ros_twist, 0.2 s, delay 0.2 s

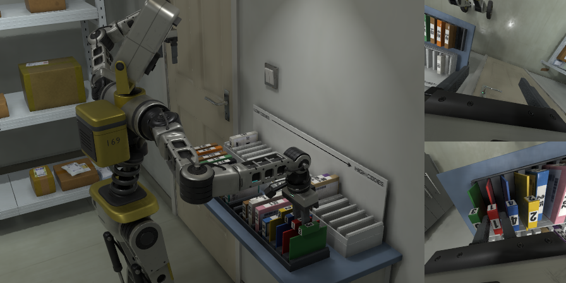R 285 -559 118, 14 -2 -99, 12 99 0, 25. L 380 360 396, 0 0 -100, 0 100 0, 110. Base. Camera -590 -1447 941, 50 76 -41, 83 -56 -3

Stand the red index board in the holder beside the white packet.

right_twist: {linear: {x: 0.000, y: -0.002, z: -0.002}, angular: {x: 0.00, y: 0.00, z: 0.00}}
right_gripper: {position: 0.000}
left_twist: {linear: {x: 0.000, y: 0.000, z: 0.000}, angular: {x: 0.00, y: 0.00, z: 0.00}}
left_gripper: {position: 0.110}
cmd_vel: {linear: {x: 0.000, y: 0.000}, angular: {z: 0.00}}
